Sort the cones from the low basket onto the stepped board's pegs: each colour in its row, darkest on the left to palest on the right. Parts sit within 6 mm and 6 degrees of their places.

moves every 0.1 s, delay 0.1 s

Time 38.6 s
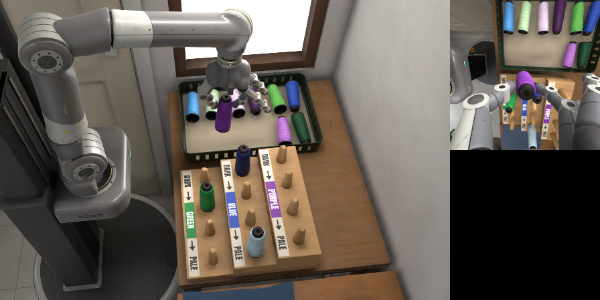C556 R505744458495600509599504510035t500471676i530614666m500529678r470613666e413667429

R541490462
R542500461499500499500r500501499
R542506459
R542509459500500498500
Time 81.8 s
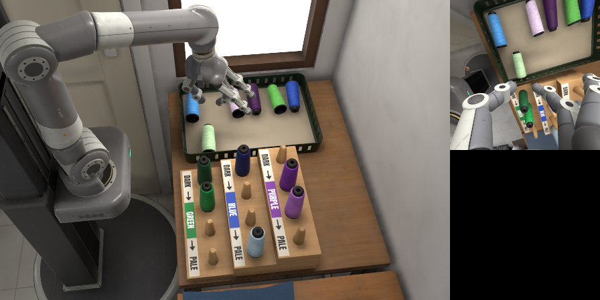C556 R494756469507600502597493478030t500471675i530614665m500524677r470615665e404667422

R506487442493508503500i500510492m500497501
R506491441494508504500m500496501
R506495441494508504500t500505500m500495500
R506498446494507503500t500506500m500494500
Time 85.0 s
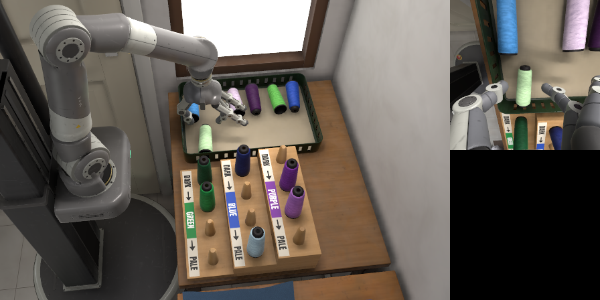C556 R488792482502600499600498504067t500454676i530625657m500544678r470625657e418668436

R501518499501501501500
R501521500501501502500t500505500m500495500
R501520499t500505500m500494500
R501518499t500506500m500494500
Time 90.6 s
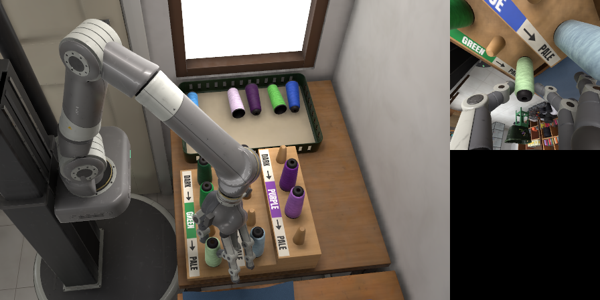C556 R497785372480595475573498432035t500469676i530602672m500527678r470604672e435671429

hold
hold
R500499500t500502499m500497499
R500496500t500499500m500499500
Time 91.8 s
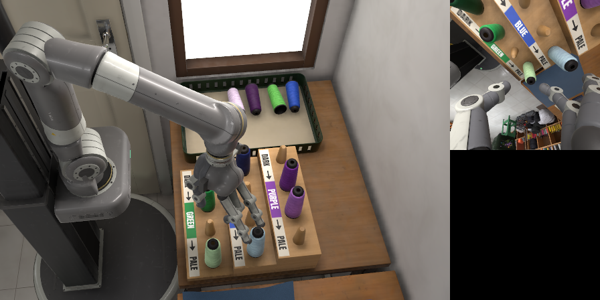C556 R498758391497598482585493448061t500457676i530618663m500541678r470618663e406667421

R504500563507489495500
R503500563507489495500i500503497r500504497e486502490
R503500563508489495500i500503497r500502498e490502490
R504501563508489495500i500503497
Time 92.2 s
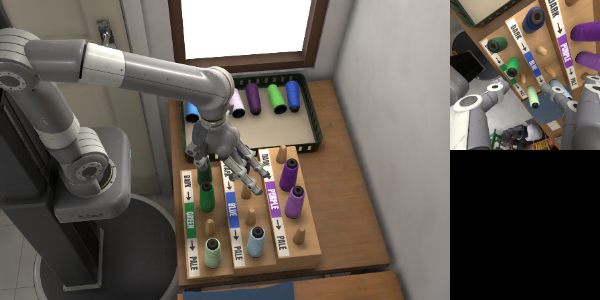C556 R500758419507599492592490462063t500456676i530617664m500542678r470625657e399668417

R504501563508490496500i500508493
R503501564508489496500
R504502563509489496500r500503497
R504503563509489496500r500503497
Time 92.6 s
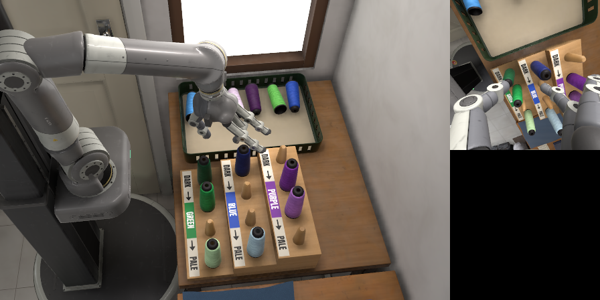C556 R501758444513599503596488475063t500456676i530621660m500542678r470620661e399668417

R504507562509488496500i500504496
R504513561509488496500r500503497
R505521559510488497500r500503497
R505528557510488497500i500504496r500503497
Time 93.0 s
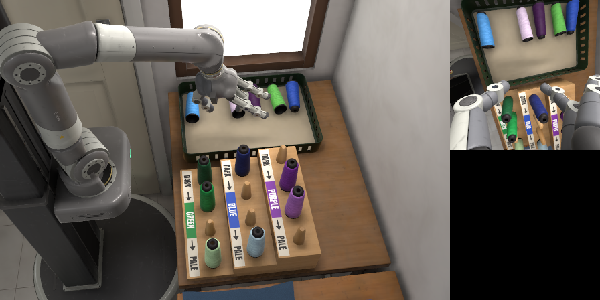C556 R504764475516597519599485493063t500456676i530622660m500542678r470618663e406667423

R504533554510488497500r500503497
R504537550509489498500r500503497
R504539549509489498500
R504539547509489498500r500505496
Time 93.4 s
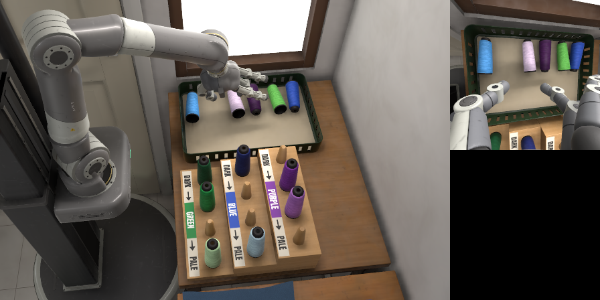C556 R506779498514593534598482509063t500456676i530622660m500542678r470616665e418668435

R504534540508491499500r500506495
R504527531507493499500
R503518519505495499500r500505496
R501510510r500505496
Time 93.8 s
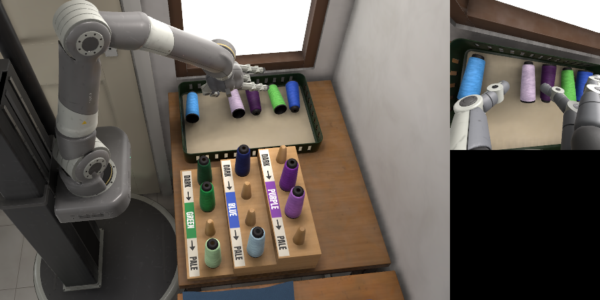C556 R507790513510589544596480519063t500456676i530622660m500542678r470619662e429671445

R501504504502499500500
Rr500503497
Rr500503497
hold
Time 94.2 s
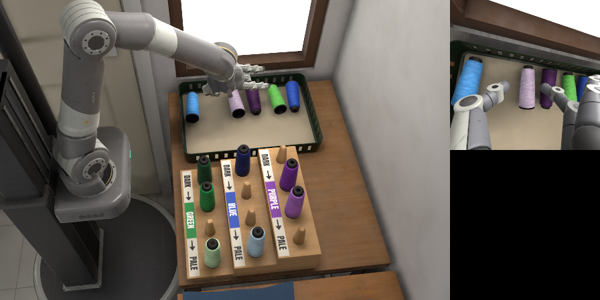C556 R507791514510589545596479520063t500456676i530622660m500542678r470622660e430671446

R500502501r500504496
R501511505e504503510
R501521510
R502524514
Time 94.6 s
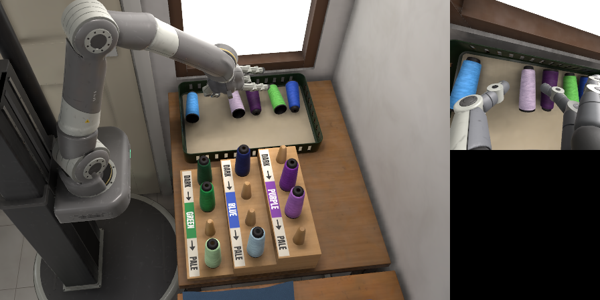C556 R507796516510589545596479520063t500456676i530622660m500542678r470622660e432673450

R502523512500501499500r500505496
R500520509
R497516506r500503497
R495507502
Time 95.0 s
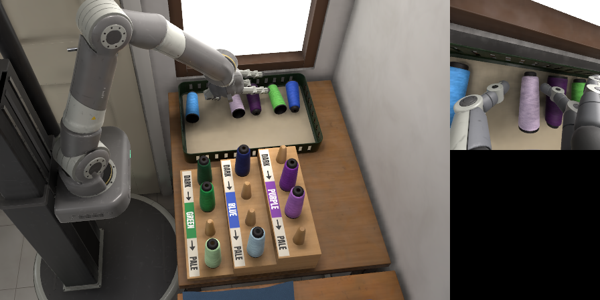C556 R507805521511589545596479519063t500456676i530622660m500542678r470625656e437676455

R493499499
R489494498
R487493497
R493490497499500501500
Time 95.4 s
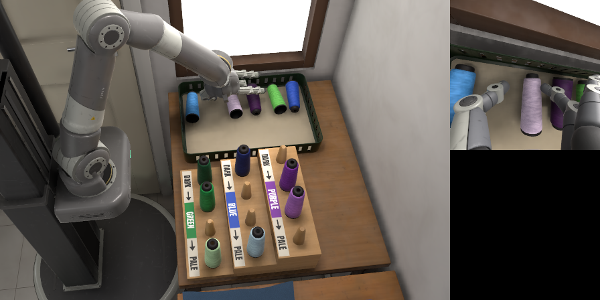C556 R503804520511589545596479519063t500456676i530622660m500542678r470625656e434674452

R502487497496500502500
R510486497493501503500
R512488496492501503500
R510492497493501502500
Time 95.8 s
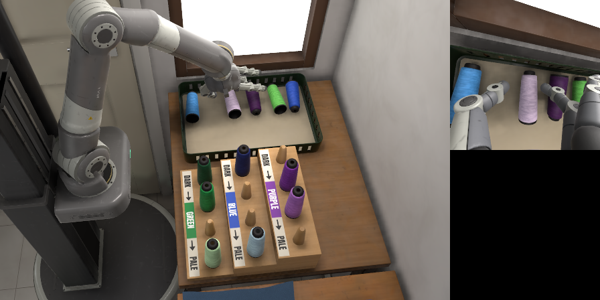C556 R505799519509592539597483519063t500456676i530622660m500542678r470625656e432674453

R507495498496501501500
hold
R500500499499500500500
R500500500
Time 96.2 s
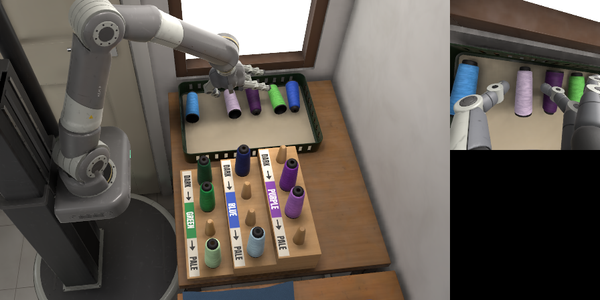C556 R508797517507594533597486519063t500456676i530622660m500542678r470625656e432675455

hold
R500501500t500504500i500503497m500496500
R501508503501500500500t500505500m500495500
R502516506t500505500m500495500
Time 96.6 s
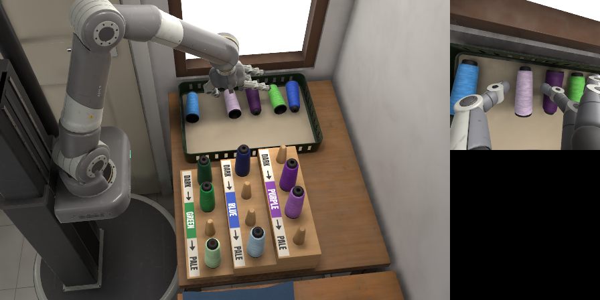C556 R508798518507594534597485519059t500458676i530621660m500540678r470625656e433675456

R503518506501500500500t500505500m500495500
R502515505t500506500m500495500
R501513504m500495500
R501512504t500506500m500495500
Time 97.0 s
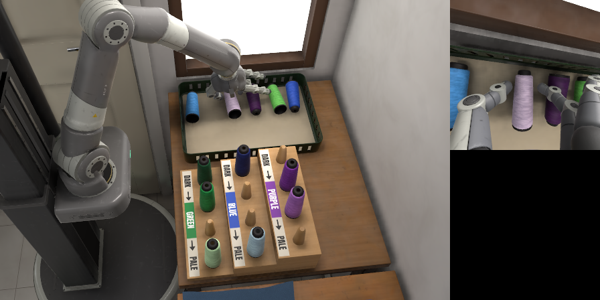C556 R509805520507594534597485519049t500463676i530621661m500535678r470625656e437677459

R501506503t500506500m500495500
R500501501t500506500m500495500
Rt500506500m500495500
Rt500506500m500499500
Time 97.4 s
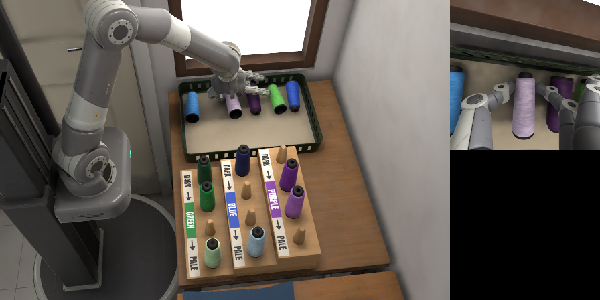C556 R509807521507594534597485519037t500469676i530620661m500530678r470625656e438678461

Rt500503499m500496499r500499501
Rt500505498i500501499m500491497r500494506
R500498499t500501499i500497503m500494499r500493506
R498487497498500499500m500495499r500493506
R497473495496501499500t500502499r500494505
